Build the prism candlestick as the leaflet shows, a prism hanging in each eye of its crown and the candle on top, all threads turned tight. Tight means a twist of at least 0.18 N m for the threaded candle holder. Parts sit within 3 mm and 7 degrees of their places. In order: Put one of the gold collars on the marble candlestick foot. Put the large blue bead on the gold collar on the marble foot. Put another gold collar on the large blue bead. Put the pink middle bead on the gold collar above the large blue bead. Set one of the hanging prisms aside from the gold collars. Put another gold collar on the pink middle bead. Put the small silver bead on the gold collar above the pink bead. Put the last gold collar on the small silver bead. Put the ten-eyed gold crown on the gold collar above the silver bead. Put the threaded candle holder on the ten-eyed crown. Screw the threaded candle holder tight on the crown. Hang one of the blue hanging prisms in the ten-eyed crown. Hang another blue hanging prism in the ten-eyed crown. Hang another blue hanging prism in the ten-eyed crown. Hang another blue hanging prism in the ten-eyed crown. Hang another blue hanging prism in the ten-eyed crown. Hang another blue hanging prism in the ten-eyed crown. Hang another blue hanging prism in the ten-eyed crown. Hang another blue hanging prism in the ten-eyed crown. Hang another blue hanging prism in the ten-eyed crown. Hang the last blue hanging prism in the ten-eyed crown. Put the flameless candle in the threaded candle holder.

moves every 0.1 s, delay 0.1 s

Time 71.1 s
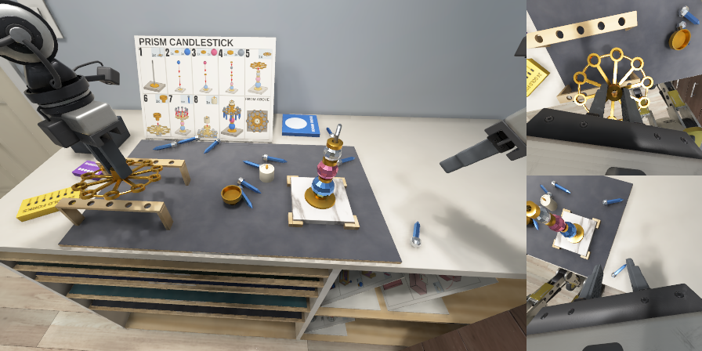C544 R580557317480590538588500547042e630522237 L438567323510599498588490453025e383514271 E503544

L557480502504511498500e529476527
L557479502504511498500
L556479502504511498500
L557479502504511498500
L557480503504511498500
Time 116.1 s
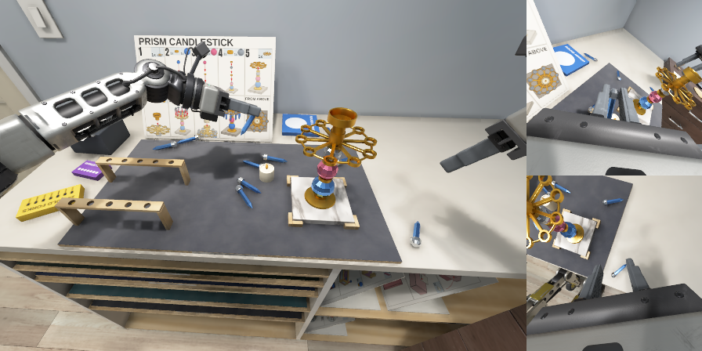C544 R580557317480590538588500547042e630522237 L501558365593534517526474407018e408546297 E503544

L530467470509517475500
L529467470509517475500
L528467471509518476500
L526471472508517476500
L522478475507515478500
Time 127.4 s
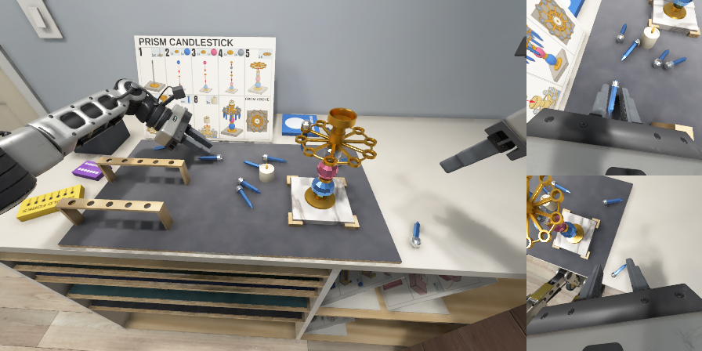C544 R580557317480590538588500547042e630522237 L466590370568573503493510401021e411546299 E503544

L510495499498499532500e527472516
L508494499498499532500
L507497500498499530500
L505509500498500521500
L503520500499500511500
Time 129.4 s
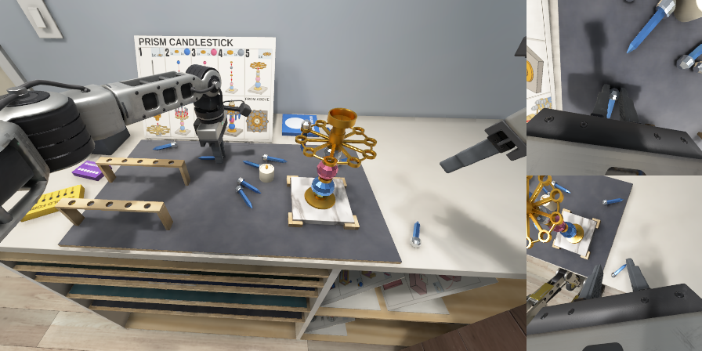C544 R580557317480590538588500547042e630522237 L472599370504600500492500400018e433536308 E503544

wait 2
L502482498499501499500
L507464495499501496500
L518457486498502487500
L529457476495503478500
L533456472494504473500
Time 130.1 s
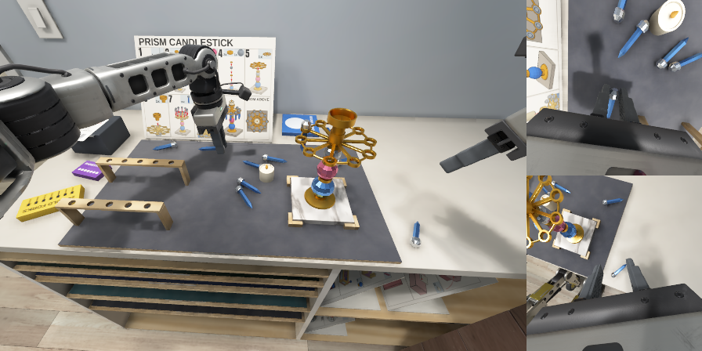C544 R580557317480590538588500547042e630522237 L476586367513599498490499400018e429531307 E503544

L535455471494504473500
L535456470494503473500
L536456469494503472500
L536458468494504472500
L538461466494504473500
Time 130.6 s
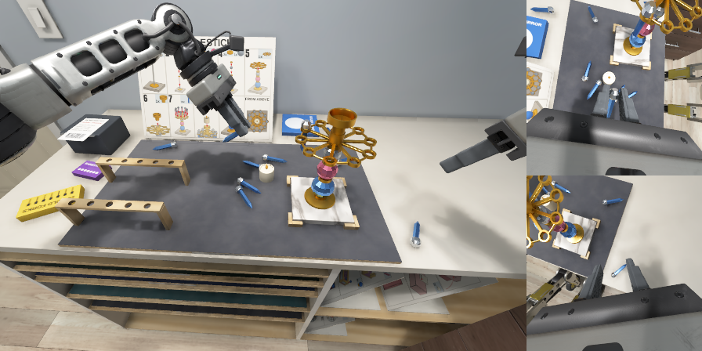C544 R580557317480590538588500547042e630522237 L495562350559580486482496402018e417533304 E503544

L539463465494504473500e493517495
L539464464494504472500e496518496
L538464464494504472500e502525497
L538465464494504472500e508529498
L538475464494504473500
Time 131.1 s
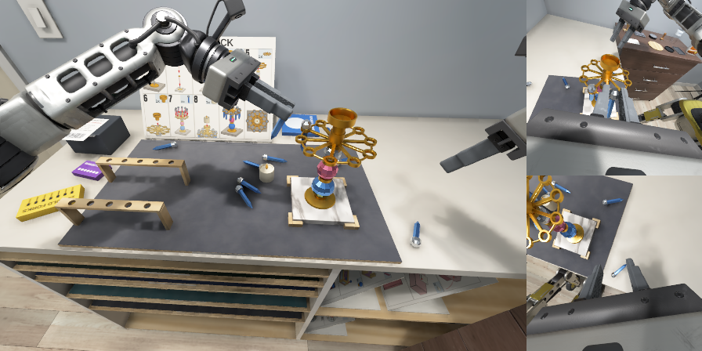C544 R580557317480590538588500547042e630522237 L514543332587543475473497404018e414543301 E503544

L535486466495503475500
L522502478496501484500
L509513491498500494500
L502511498
hold
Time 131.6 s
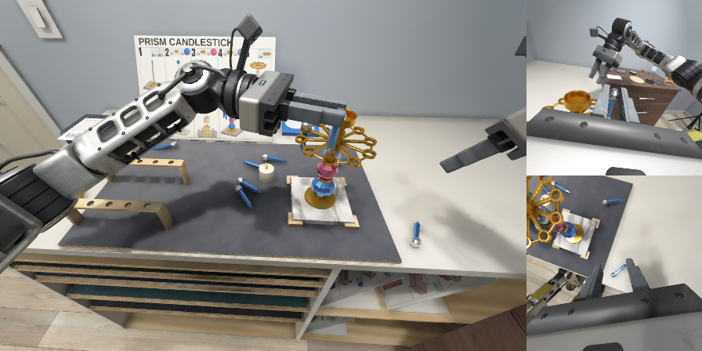C544 R580557317480590538588500547042e630522237 L530536316595504468468500405018e420559298 E503544

hold
hold
L501503500
L502506500
L501510500
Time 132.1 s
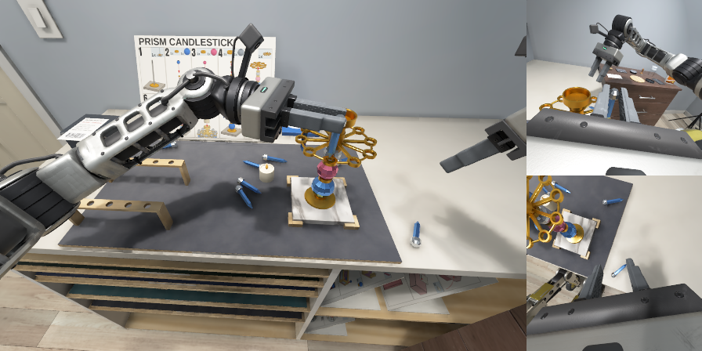C544 R580557317480590538588500547042e630522237 L530538316595504468468500405018e420560298 E503544

L500513501
L500518501
L500522500
L500525500
L500523500
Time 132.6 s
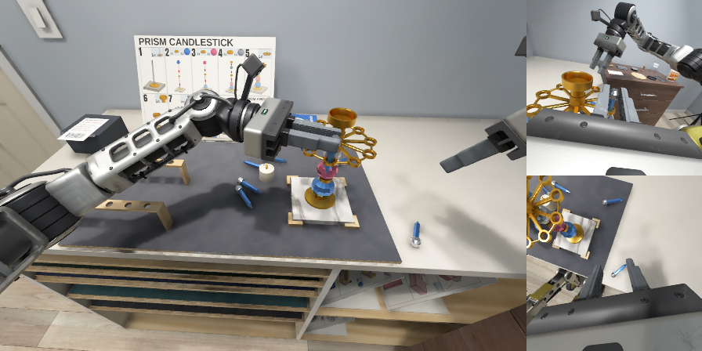C544 R580557317480590538588500547042e630522237 L530547316595504468468500405018e420564296 E503544

L500515500501500500500
L500507500501500500510
L500502500500500500506
hold
L500501500
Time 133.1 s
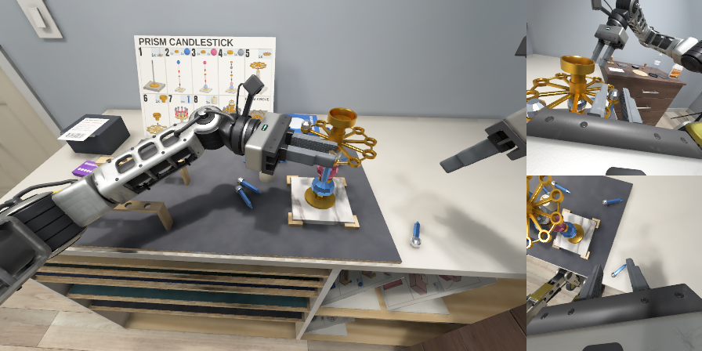C544 R580557317480590538588500547042e630522237 L530553316595503468468501405024e420568294 E503544

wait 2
L488493501
L476485502500500501500
L470485503501499503500
L468493506501498507500
L464505519501495513500
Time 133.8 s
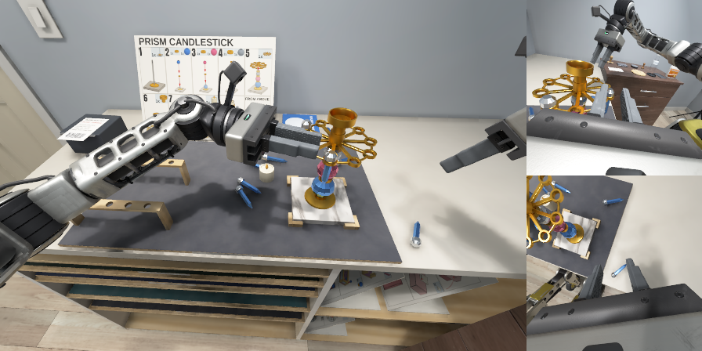C544 R580557317480590538588500547042e630522237 L522549317595506469469500405024e414564293 E503544

L460517531502492519500
L458522537503491523500
L458523538503490524500e484470500
L457522538503490523500e488471501
L456522538503491523500e494478502
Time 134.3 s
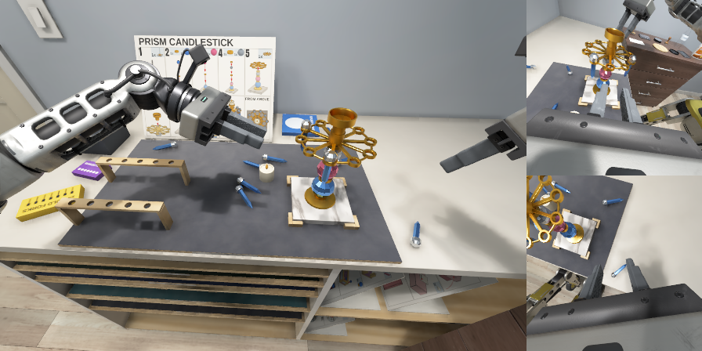C544 R580557317480590538588500547042e630522237 L500557334590541484484496401024e402550291 E503544

L455522538503491523500e498479504
L455521537503490523500e501482505
L455521537504490523500e504485506
L455521537504490524500e507484508
L455520538503490524500
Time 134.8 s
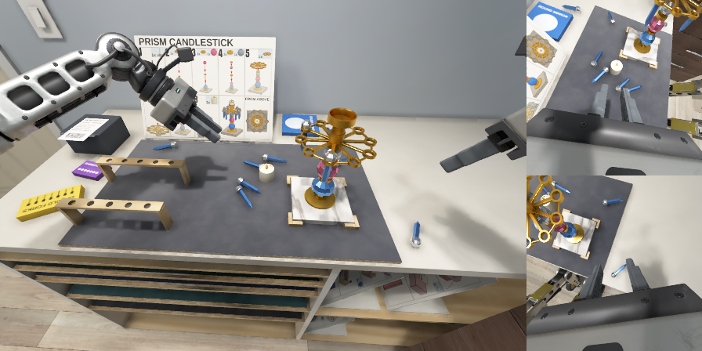C544 R580557317480590538588500547042e630522237 L477568353569573500502498400024e401540293 E503544

L455520538503491523500
L454520537503491523500
L454519536503490524500
L455519536504490524500
L458521534504491522500
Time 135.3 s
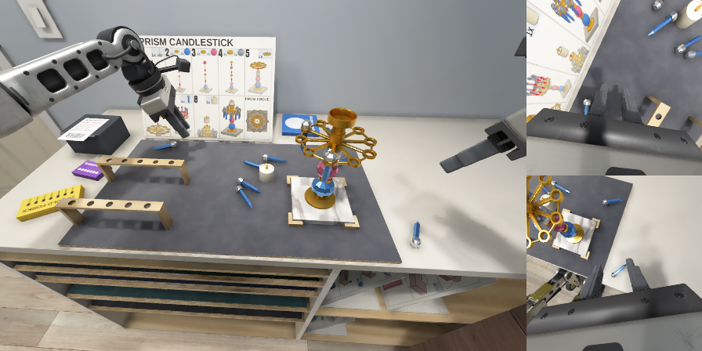C544 R580557317480590538588500547042e630522237 L449580376525596515521510403024e410533300 E503544

L471527523503494515500
L485530513501498508500
L495521505501500504500
L501507502501500501500
L501501500
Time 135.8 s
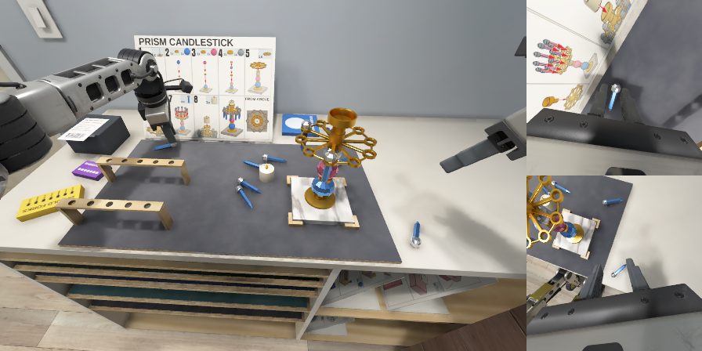C544 R580557317480590538588500547042e630522237 L434592386500598520526519405024e420535305 E503544

hold
L500502500
L500508500500501500500
L500515500
L501514499500501500500
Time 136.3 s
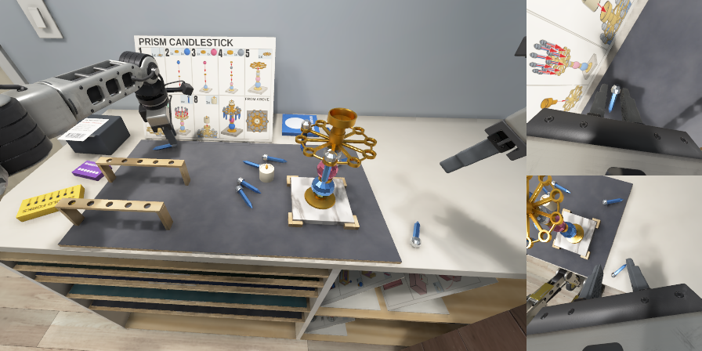C544 R580557317480590538588500547042e630522237 L435593387499598521526520406024e420536305 E503544

L501509499
L500505500
hold
L500501500
L500500500500500500486
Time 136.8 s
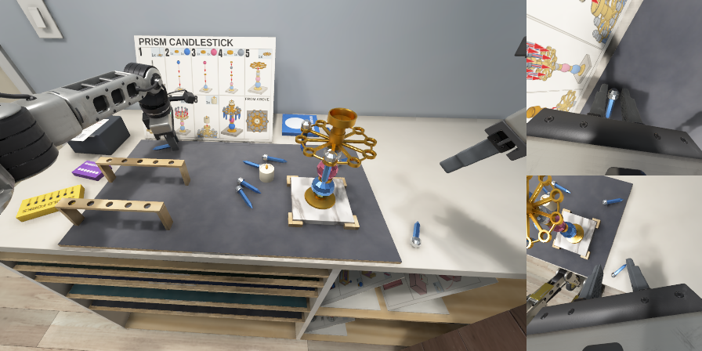C544 R580557317480590538588500547042e630522237 L435598386500598521525520405024e421538305 E503544

hold
hold
hold
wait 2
L502483499
L508466496499500497500
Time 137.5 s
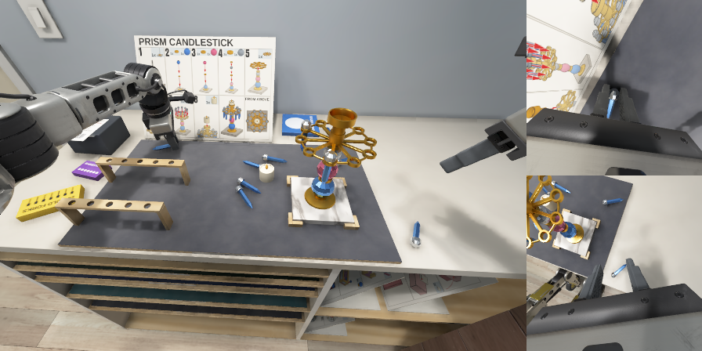C544 R580557317480590538588500547042e630522237 L435598386500598521525520405018e421538305 E503544

L524463487497505488500
L540469477494511480500
L548470472493513477500
L551470471493513476500
L551470470493514475500
